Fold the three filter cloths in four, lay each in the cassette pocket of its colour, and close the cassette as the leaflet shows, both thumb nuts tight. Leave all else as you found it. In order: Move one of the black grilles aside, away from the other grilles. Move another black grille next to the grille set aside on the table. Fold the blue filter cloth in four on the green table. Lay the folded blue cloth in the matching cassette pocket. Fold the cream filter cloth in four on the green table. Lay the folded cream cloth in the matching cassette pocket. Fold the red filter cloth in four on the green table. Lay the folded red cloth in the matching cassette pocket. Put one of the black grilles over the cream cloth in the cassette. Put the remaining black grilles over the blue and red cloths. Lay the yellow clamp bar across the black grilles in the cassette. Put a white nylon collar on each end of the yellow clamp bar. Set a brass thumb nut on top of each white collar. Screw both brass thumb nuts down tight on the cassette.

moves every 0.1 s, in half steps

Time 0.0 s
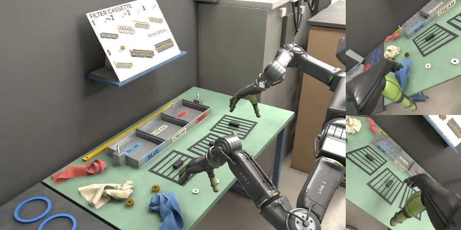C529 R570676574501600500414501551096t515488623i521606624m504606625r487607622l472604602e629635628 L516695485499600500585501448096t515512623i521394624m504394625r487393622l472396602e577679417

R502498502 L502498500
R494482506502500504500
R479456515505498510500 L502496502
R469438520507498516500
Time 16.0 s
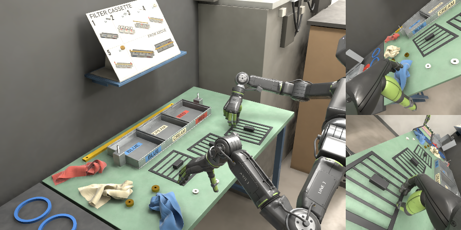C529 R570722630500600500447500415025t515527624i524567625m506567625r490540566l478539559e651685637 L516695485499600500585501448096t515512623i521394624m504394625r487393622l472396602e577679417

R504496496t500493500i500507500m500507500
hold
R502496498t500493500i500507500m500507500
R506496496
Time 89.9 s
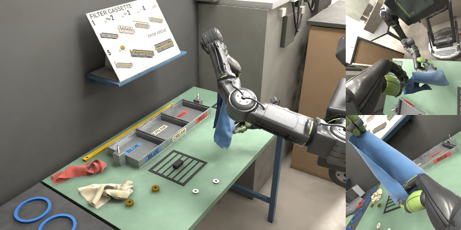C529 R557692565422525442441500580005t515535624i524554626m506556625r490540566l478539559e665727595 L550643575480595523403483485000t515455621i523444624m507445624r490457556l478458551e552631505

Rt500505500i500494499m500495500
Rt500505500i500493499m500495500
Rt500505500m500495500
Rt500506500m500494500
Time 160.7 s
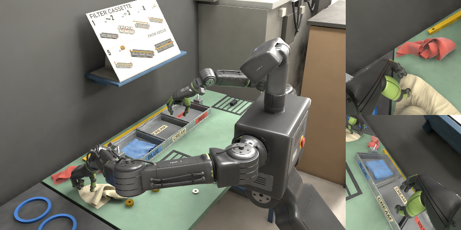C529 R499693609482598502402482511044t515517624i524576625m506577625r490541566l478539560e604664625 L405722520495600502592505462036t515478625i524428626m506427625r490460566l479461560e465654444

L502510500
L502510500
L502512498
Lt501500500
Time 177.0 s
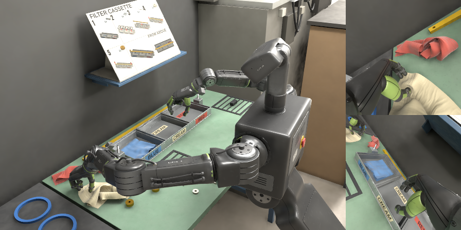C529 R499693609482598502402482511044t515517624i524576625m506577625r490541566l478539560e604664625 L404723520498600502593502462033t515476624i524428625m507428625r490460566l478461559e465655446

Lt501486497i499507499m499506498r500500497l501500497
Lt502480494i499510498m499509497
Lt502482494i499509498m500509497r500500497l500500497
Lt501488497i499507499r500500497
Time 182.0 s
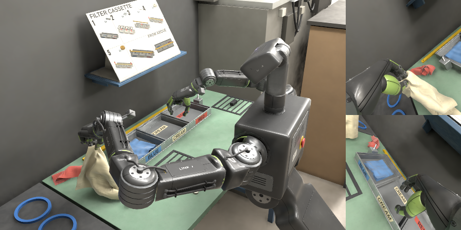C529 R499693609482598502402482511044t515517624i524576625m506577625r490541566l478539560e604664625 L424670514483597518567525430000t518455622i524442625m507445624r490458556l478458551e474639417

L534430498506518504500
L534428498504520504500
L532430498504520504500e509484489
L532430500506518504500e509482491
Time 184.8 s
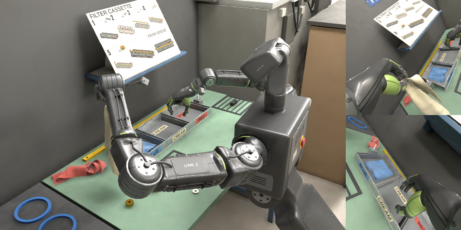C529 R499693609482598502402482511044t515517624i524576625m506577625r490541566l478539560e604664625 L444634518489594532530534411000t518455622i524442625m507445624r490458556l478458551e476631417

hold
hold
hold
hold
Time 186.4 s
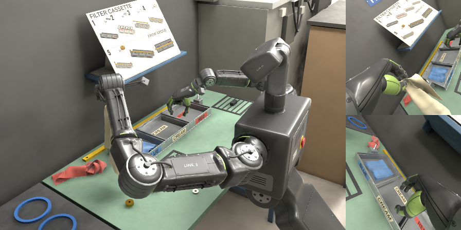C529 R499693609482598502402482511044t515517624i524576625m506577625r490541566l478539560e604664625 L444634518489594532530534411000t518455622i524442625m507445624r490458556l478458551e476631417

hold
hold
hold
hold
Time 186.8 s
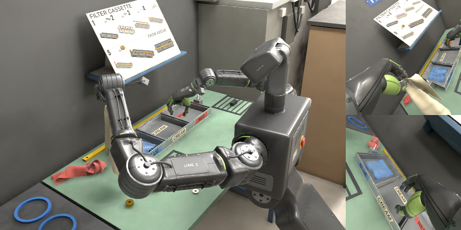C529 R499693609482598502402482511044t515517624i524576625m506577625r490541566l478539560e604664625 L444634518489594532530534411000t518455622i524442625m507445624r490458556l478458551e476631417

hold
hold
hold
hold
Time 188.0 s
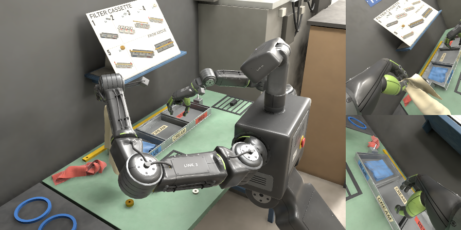C529 R499693609482598502402482511044t515517624i524576625m506577625r490541566l478539560e604664625 L444634518489594532530534411000t518455622i524442625m507445624r490458556l478458551e476631417

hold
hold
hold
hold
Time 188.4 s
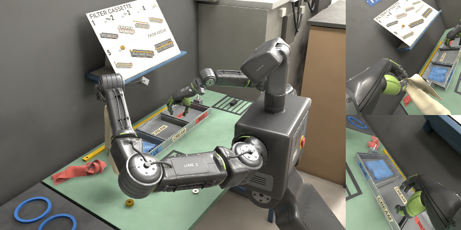C529 R499693609482598502402482511044t515517624i524576625m506577625r490541566l478539560e604664625 L444634518489594532530534411000t518455622i524442625m507445624r490458556l478458551e476631417

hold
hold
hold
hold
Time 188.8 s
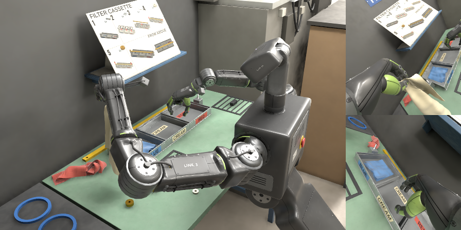C529 R499693609482598502402482511044t515517624i524576625m506577625r490541566l478539560e604664625 L444634518489594532530534411000t518455622i524442625m507445624r490458556l478458551e476631417

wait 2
B499499500
B495494500
B489487500
B482478500
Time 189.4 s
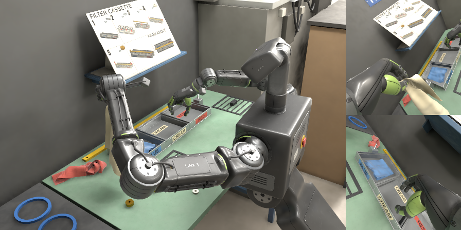C529 R501693610483599503402483511044t515517624i524577625m506577625r490541566l478539560e607664626 L446634519490594532530534411000t518455622i524442625m507445624r490458556l478458551e480631418

B475470500
B469463501
B464458501
B461454500
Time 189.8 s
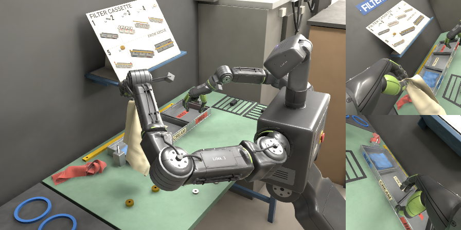C529 R521693616482598502402482511044t515517624i524577625m506577625r490541566l478539560e626664632 L467633525489594532530534411000t518455622i524442625m507445624r490458556l478458551e499630424

B459451500
B457449501
B457449501
B458450500
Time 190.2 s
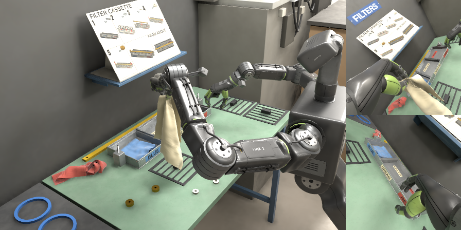C529 R548693625482598502402482511044t515517624i524577625m506577625r490541566l478539560e653664641 L494634534489594532531534411000t518455622i524442625m507445624r490458556l478458551e526631433

B460453500
B464457500
B469463501
B474469501
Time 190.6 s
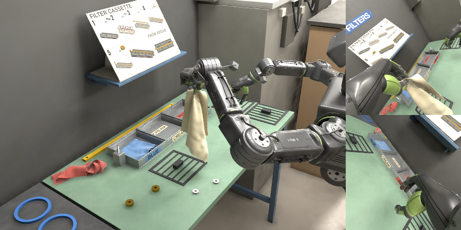C529 R572693634482598502402482511044t515517624i524577625m506577625r490541566l478539560e676664649 L518633543489594532530534411000t518455622i524442625m507445624r490458556l478458551e549631441

B480476500
B487484500
hold
hold
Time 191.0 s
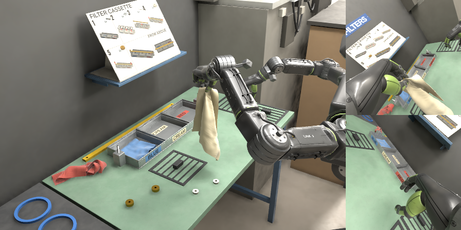C529 R581693636482598502402482511044t515517624i524577625m506577625r490541566l478539560e685664652 L527633545489594532531534411000t518455622i524442625m507445624r490458556l478458551e558631444

hold
hold
hold
hold
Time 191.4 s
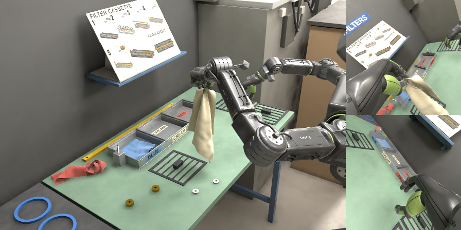C529 R579693636483598502402482511044t515517624i524577625m506577625r490541566l478539560e685664652 L525634545489594532531534411000t518455622i524442625m507445624r490458556l478458551e558631444

hold
hold
hold
hold
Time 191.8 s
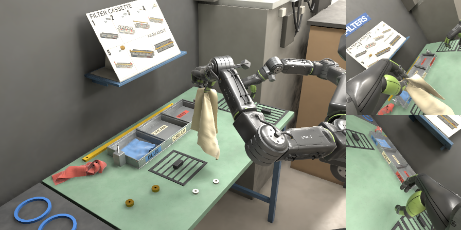C529 R580693636482598502402482511044t515517624i524577625m506577625r490541566l478539560e685664652 L526634545489594532531534411000t518455622i524442625m507445624r490458556l478458551e558631444

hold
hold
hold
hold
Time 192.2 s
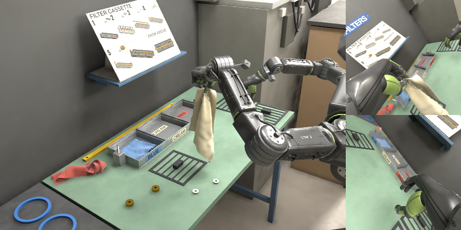C529 R580693636482598502402482511044t515517624i524577625m506577625r490541566l478539560e685664652 L526634545489594532531534411000t518455622i524442625m507445624r490458556l478458551e558631444

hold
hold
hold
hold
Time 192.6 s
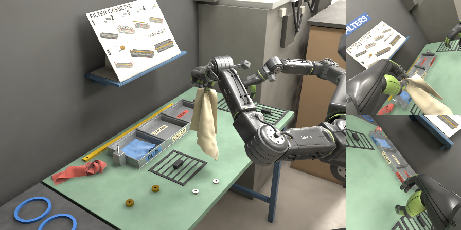C529 R580693636482598502402482511044t515517624i524577625m506577625r490541566l478539560e685664652 L526634545489594532531534411000t518455622i524442625m507445624r490458556l478458551e558631444

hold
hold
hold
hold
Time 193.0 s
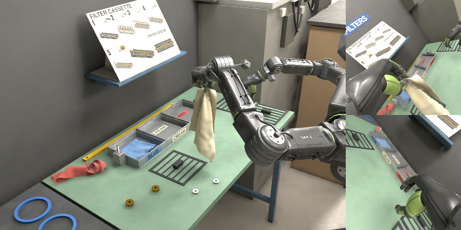C529 R580693636482598502402482511044t515517624i524577625m506577625r490541566l478539560e685664652 L526634545489594532531534411000t518455622i524442625m507445624r490458556l478458551e558631444

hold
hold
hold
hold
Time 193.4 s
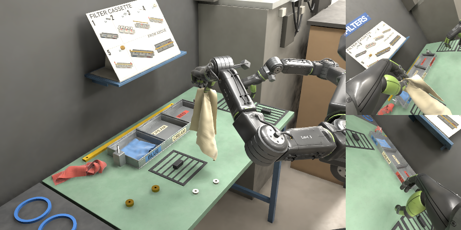C529 R580693636482598502402482511044t515517624i524577625m506577625r490541566l478539560e685664652 L526634545489594532531534411000t518455622i524442625m507445624r490458556l478458551e558631444

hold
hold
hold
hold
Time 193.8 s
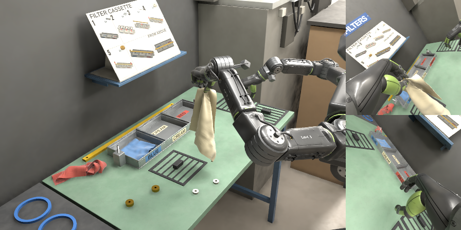C529 R580693636482598502402482511044t515517624i524577625m506577625r490541566l478539560e685664652 L526634545489594532531534411000t518455622i524442625m507445624r490458556l478458551e558631444

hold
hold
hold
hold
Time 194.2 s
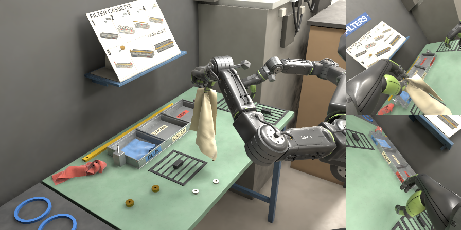C529 R580693636482598502402482511044t515517624i524577625m506577625r490541566l478539560e685664652 L526634545489594532531534411000t518455622i524442625m507445624r490458556l478458551e558631444

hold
R500496496492510503500 L504498506500494500500
R500494494482518505500 L507500514500490500500
R499494492478522507500 L509500517500488500500
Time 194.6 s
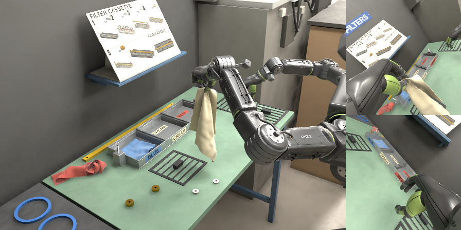C529 R579692635481598497403482518044t515517624i524577625m506577625r490541566l478539560e685665652 L526634547488594532534534412000t518455622i524442625m507445624r490458556l478458551e558630445

R497494492478524507500 L509500517500488500500
R497496492480524507500 L509500517498488500500
R497496492480522507500 L509500517498486500500
R499494492480522507500 L509500517500486500500
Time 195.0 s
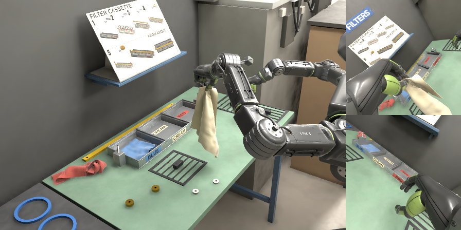C529 R578692633474596486409481538044t515517624i524577625m506577625r490541566l478539560e686666652 L528634551485594530543533416000t518455622i524442625m507445624r490458556l478458551e557627447

R499494492478522505500 L509500515500488500500
R499494492478522505500 L507502516498488500500
R497494490480522507500 L507502518498488500500
R497496490480522507500 L509500517500488500500
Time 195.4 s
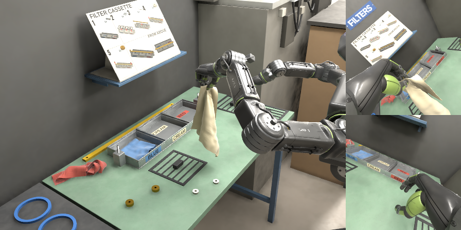C529 R577691631466591477418484555044t515517624i524577625m506577625r490541566l478539560e686668651 L529635554483595527550532420000t518455622i524442625m507445624r490458556l478458551e557625451

R497496490480522507500 L509500517500486500500
R499496490478522505500 L507500516500486500500
R499494490478522505500 L509500517498488500500
R499496492480524507500 L509500517498488500500e501478522
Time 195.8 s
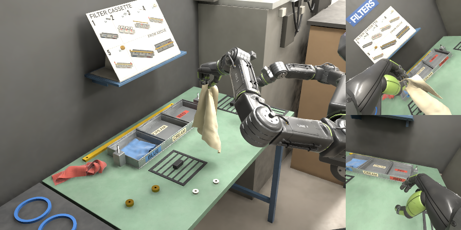C529 R576690629457585469430490570044t515517624i524577625m506577625r490541566l478539560e686670651 L530636558481595525558531425000t518455622i524442625m507445624r490458556l478458551e556622455

R499496490480524507500 L509500517500488500500
R497494490480522507500 L507500516500488500500
R497496490480520507500m500499500 L507502516498488500500
R497498486483510509500 L507504516498486500500
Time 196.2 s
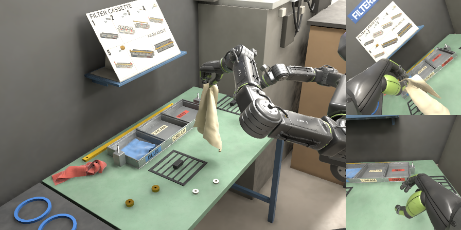C529 R575689627447577465443499582044t515517624i524577625m506577625r490541566l478539560e685673650 L531636562479595522565531430000t517455622i524442625m507445624r490458556l478458551e556618460

R497496484487498511500t500501500i500499500 L507504516500484500500
R497496484489492513500 L509502517500484500500
R497498486489492513500e516500499 L509502515500484500500
R497498486489492513500 L507502516500484498500
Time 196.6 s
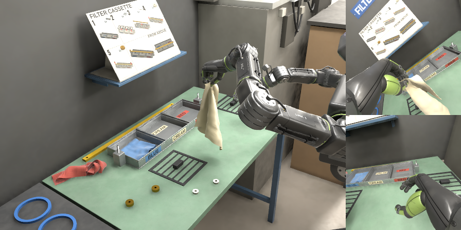C529 R574689624442569456441501580043t515518624i524576625m506576625r490541566l478539560e688674650 L533638566477595519573530439000t517455622i524442625m507445624r490458556l478458551e556615466

R495496484489492513500 L507504516498484498500
R495498484489492513500 L507504516498486498500
R495498484489494515500t500501500i500499500 L505502516500486500500
R497498484489494515500m500499500 L507502516500484500500
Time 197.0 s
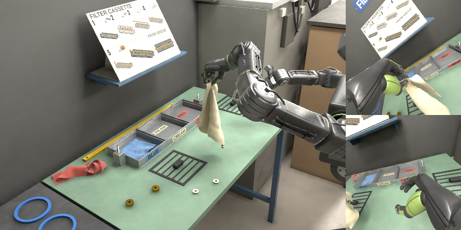C529 R572688621438558447436502577043t515518624i524575625m506576625r490541566l478539560e690675649 L534639570476596516580529447000t517455622i524442625m507445624r490458556l478458551e557612473

R497496482489492513500 L507504516498484498500
R495496484489492513500 L507504516498484498500
R495498482489492515500t500501500i500499500 L507504514500484500500
R495498482491492515500 L507504514500484500500
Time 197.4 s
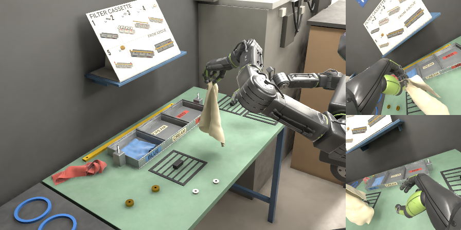C529 R571688617436547439432501573041t515519624i524575625m506575625r490541566l478539560e692678648 L535640574475596512586527457000t517455622i524442625m507445624r490458556l478458551e558610481

R495498482491494513500 L505504514500486498500e510486535
R495498484489494513500 L505504516498486498500
R495498484489492513500i500501500 L507502514500486500500
L507500508500490500500
